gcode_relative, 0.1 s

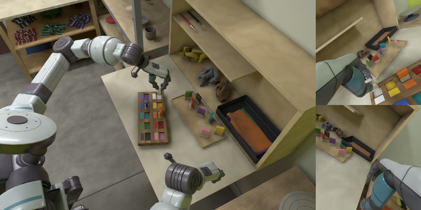R 714 -361 148, 0 0 -100, 100 0 0, 74, tips 21 10 153, 30 105 154, 5 106 155. L 793 182 116, 5 -2 -100, -94 35 -5, 8, tips 21 -44 153, 30 -71 154, 6 -72 154. Base. Camera 418 -595 1088, 26 55 -80, 90 -43 0

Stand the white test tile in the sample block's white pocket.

T2 G91 G1 X-0.9 Y1.5 Z-7.2 A0.0 B0.0 C0.0 S0.0
